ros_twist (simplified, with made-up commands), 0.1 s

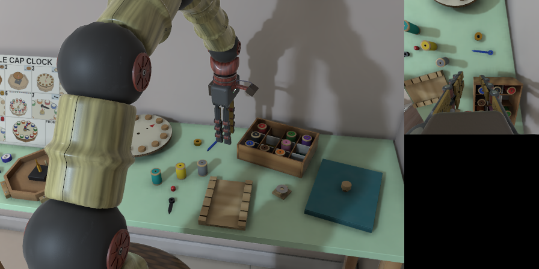R 717 7 102, 0 -1 -100, 99 -11 0, 43. Base. Camera -217 -280 843, 74 29 -61, 33 -94 -5

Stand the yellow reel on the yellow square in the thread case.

twist: {linear: {x: -0.182, y: 0.156, z: -0.018}, angular: {x: 0.05, y: -0.06, z: -0.08}}
gripper: {position: 0.043}
cmd_vel: {linear: {x: 0.000, y: 0.000}, angular: {z: 0.00}}
